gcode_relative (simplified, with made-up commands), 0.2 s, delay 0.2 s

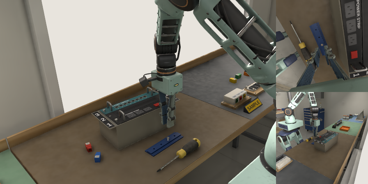R 462 -22 95, -1 1 -100, 99 -10 -1, 18. Base. Camera -154 602 639, 70 -57 -44, -65 -76 -6

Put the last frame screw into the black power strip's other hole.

G91 G1 X0.3 Y-0.4 Z-10.4
